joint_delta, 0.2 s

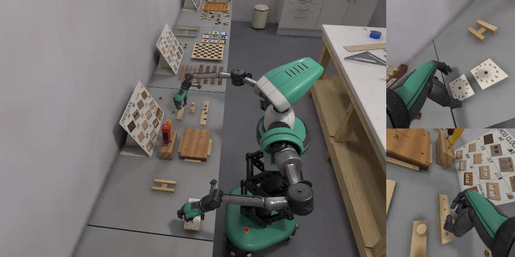R joints 87 51 -88 53 122 -66 -67, 608 -351 922, 0 -1 -100, 50 87 -1, 9, tips 18 30 106, 18 64 107, 7 43 74, -10 40 66, -22 39 59. L joints 60 106 -69 113 84 -38 14, 424 476 943, 0 0 -100, -100 0 0, 84, tips 15 3 125, 24 -96 125, 6 -96 125, -10 -40 66, -21 -39 60. Torso joints 268. Base. Camera 334 1166 2155, 9 -73 -68, -99 -13 1

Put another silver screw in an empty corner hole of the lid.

R491468510419505479453501t500500500i500500500m500500500r500500500l500500500 L501501500501501500499499t500500500i500500500m500500500r500499499l500500500 B500500500
